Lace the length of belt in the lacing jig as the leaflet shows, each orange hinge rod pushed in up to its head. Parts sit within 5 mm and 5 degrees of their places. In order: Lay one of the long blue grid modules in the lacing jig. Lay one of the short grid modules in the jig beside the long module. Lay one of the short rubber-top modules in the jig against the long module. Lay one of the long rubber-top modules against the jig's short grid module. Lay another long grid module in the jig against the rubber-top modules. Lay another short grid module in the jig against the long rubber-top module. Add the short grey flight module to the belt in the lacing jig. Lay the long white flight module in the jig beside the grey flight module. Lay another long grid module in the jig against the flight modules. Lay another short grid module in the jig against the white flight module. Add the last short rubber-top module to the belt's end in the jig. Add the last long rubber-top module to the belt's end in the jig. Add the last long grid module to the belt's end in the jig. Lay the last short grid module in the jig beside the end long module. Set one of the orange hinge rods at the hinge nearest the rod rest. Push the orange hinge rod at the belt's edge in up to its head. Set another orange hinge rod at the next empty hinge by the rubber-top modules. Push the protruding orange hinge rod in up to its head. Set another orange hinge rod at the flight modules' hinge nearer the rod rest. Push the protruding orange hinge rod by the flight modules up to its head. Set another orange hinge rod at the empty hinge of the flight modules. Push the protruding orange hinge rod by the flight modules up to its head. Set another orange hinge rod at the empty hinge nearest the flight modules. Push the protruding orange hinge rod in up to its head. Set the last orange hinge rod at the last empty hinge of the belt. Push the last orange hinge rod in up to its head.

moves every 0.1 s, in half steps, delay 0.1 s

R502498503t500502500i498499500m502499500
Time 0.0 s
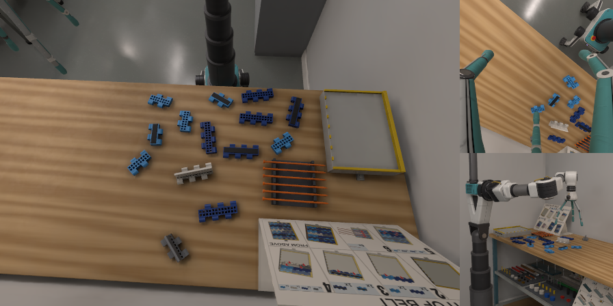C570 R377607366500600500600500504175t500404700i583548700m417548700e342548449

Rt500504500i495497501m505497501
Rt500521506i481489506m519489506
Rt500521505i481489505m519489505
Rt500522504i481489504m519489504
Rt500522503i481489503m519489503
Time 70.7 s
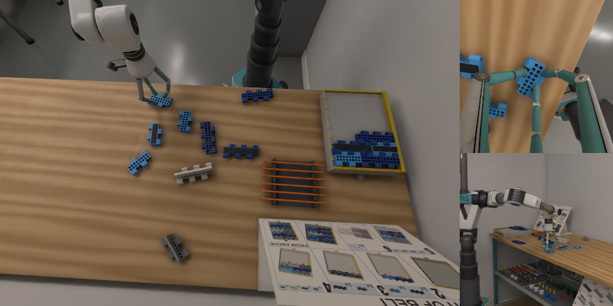C570 R430666365500600499534501594027t500474700i515508700m486509700e413563449

Rt500505499i494497498m506497498
Rt500509497i489494495m512493495
R501494502t500514496i484491493m517490493
R501472502e500502503
R504446499t500511497e501494507
R519416495e502484506
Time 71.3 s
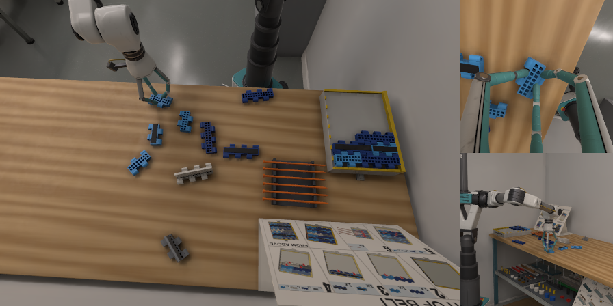C570 R430665366500600499534501594024t500476699i513508699m487508699e413563449

R539400492500498500500e503474495
R575414481500496500500e501478469
R604440473500494500500e497486441
R625470467500492500500e495496414
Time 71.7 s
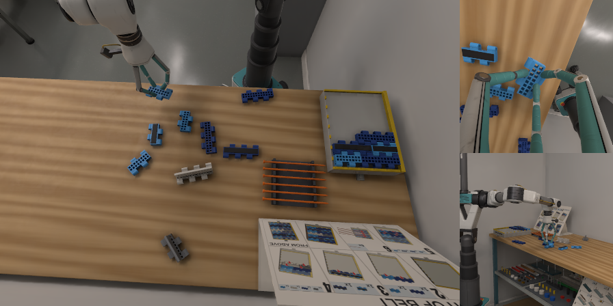C570 R436651364500600499533501594024t500476699i513508699m487508699e413559450

R632486463e497502397
R635496464502494499500e498510389
R636498465502494499500e503516379
R636498465500492500500e511522373
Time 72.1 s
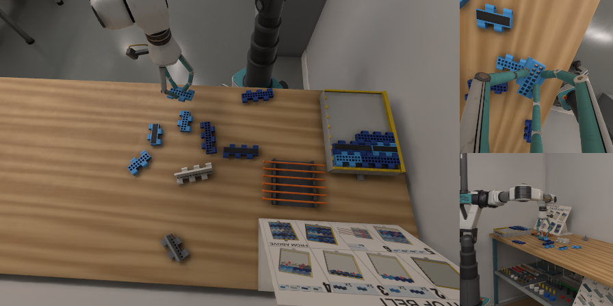C570 R454647359499600499530501595024t500476699i513508699m487508699e413558434

R636498465500492500500e519528367
R636498465499492498500
R636498465499494498500
R635498467499494498500
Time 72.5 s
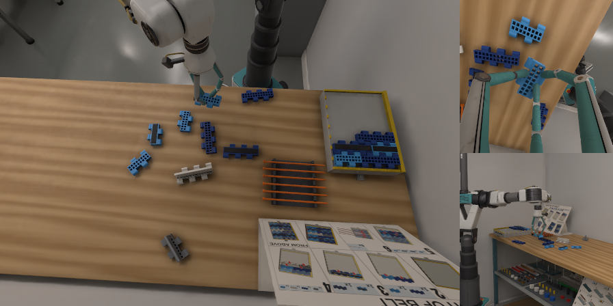C570 R480647351499600499525501597024t500476699i513508699m487508699e415562411

R635498467500494500500
R636496465500492500500
R635496467499492498500
R635498467499492498500
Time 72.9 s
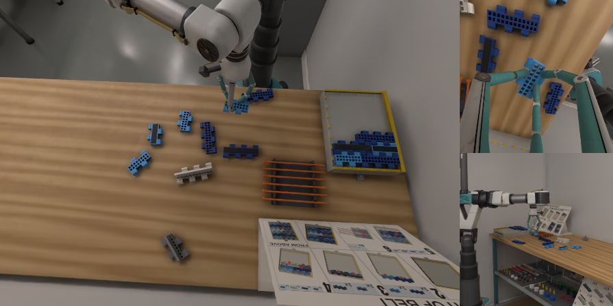C570 R500647346500600499522501597024t500476699i513508699m487508699e425569386

R633498468499494498500
R635496467499494498500
R635496467499494498500e610538407
R633496468499492498500e615528416
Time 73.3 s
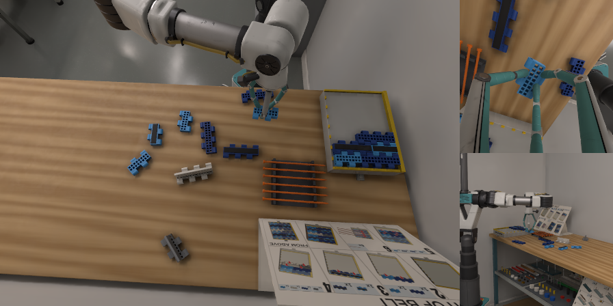C570 R526647338500600499518501598024t500476699i513508699m487508699e442577366

R633496468
R633498468498494501500
R633498468500494500500
R633498468499492498500
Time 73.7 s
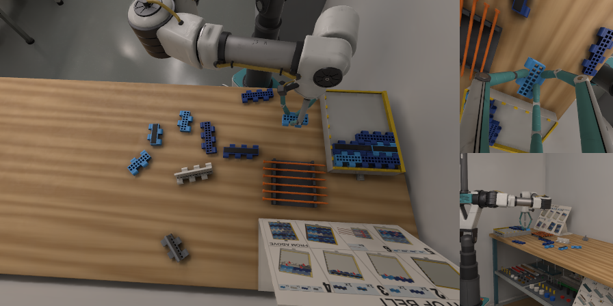C570 R549647332500600499514501599024t500476699i513508699m487508699e463582351

R633496468499492498500
R632496469497492500500
R627498470497494500500
R604508476
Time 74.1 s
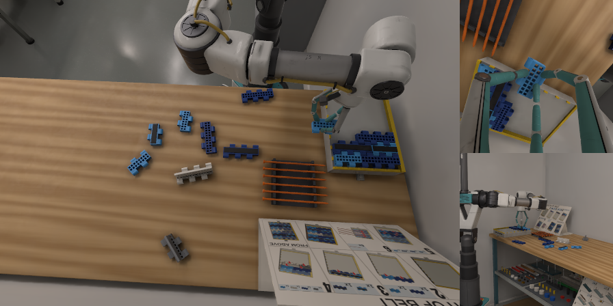C570 R572647326500600500509500600024t500476699i513508699m487508699e486585343

R572518484499496498500
R535518493
R514508499
hold
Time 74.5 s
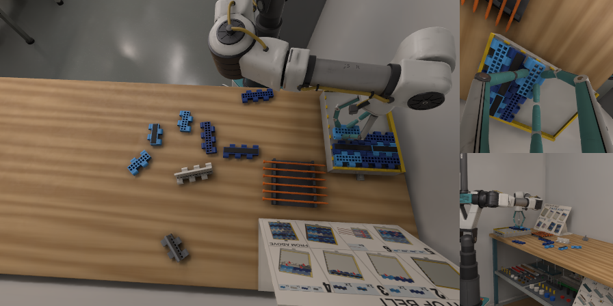C570 R587649322500600499507501600024t500476699i513508699m487508699e501586341

hold
R500498503
hold
hold
R498498504
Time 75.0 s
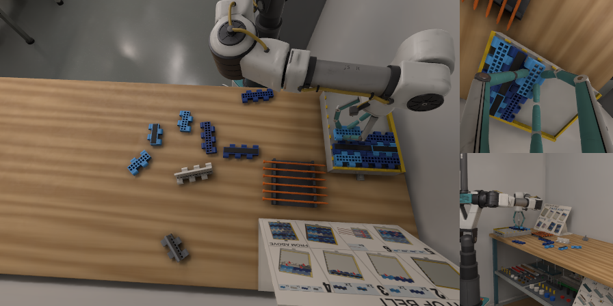C570 R587650321500600499506501600024t500476699i513508699m487508699e501587341

R497498505
Rm517492494
hold
hold
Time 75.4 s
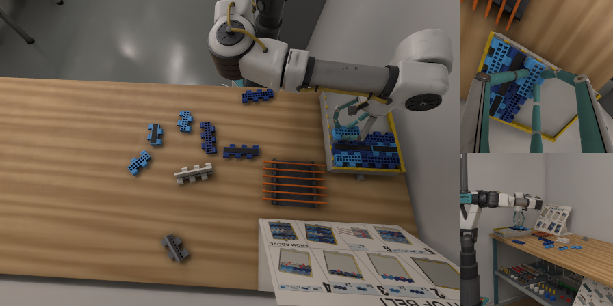C570 R587650322500600499506501600023t500476699i514508699m487508699e500587341

R501502507486500501500
R502506512470502501500t500509498i487494495m513493495
R501512517458500502500t500507498i488495496m511494496
R502514516457500501500t500506499i490496497m509495497e494490499
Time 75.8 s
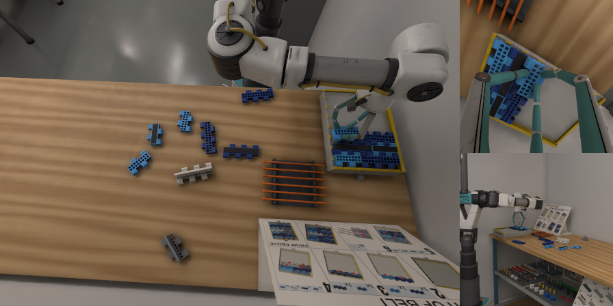C570 R587651322500599489507511599024t500476699i514508699m487508699e499586341

R503514513466500502500t500505499i491496497
R505512509478500502500t500504499i492496497m508495497
R508508507m508496497
R510506502i493496497m507496497
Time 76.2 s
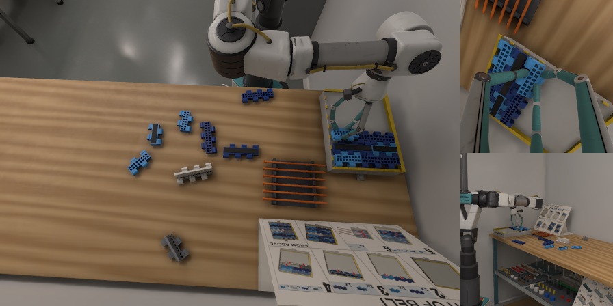C570 R587654322499596471506529596024t500476699i514508699m486508699e499585341

R506508501i493497498
R502508499t500504499m507497498
hold
R498502501
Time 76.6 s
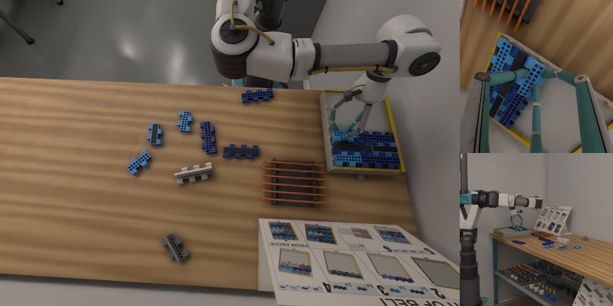C570 R588656322498595470506530595025t500476699i514508699m486509699e501586341

hold
R500498503
hold
Rt500497500i502501500m498501500
Rt500498500
Rt500498500
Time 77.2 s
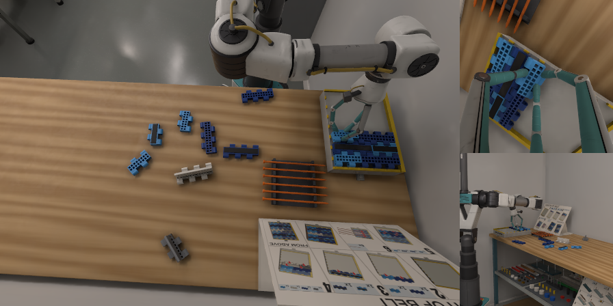C570 R588656322498595470506530595025t500475699i514508699m486508699e500586341

Rt500498500i501501500m499501500
hold
hold
Ri501500500
Rm499500500
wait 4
R502496503
hold
hold
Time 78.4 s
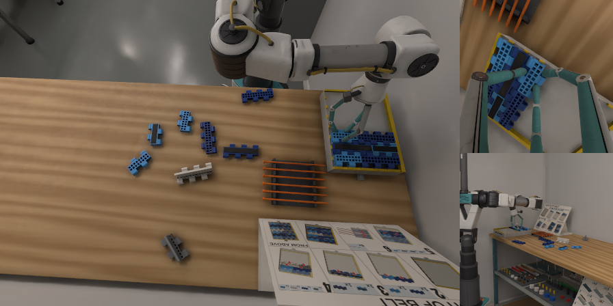C570 R588656322498595470506530595032t500471699i517510699m483510699e500586341

hold
R500472503
R494450502
R466436496
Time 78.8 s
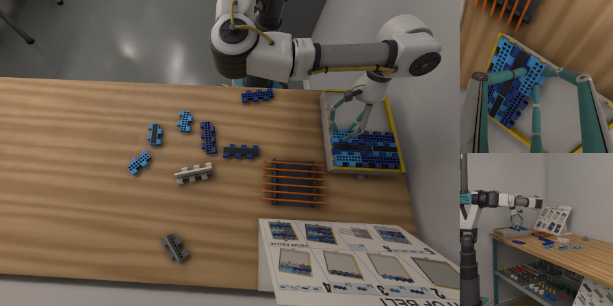C570 R588654322498595470506530595032t500471699i517510699m483510699e501586341

R428444491500502500500
R394462482500506500500
R374480480502512499500
R366494479504518499500
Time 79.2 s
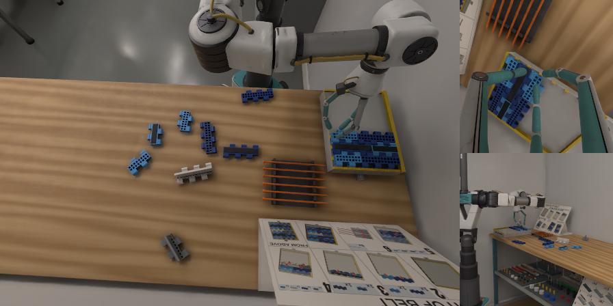C570 R576645319498595470508530595032t500471699i517510699m483510699e491582342

R364496478506524501500
R366498477506528501500
R366496477507532499500
R366498477507532499500
